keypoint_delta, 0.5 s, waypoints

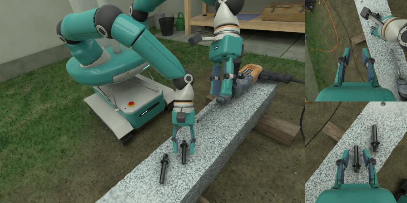R 39 451 300, -11 80 -59, -98 0 18, 40. L 149 252 340, -21 78 -59, -29 53 80, 34. Camera 762, -9 61 79, 99 15 0

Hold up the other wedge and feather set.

R498524492502499499502499499 L500500500
